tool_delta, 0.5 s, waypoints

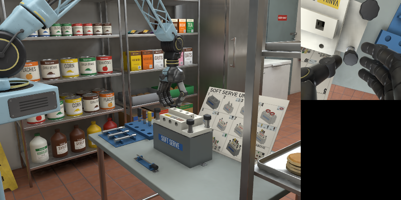R 101 314 1250, 0 100 0, -77 0 64, 34, tips 0 -30 176, 30 27 178, 0 28 178, -30 28 178. Base. Camera 527, -1 23 97, 100 3 0

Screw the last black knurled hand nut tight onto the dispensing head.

R500500513500500412489t500507500i500493500m500493500r500493500 B500500500
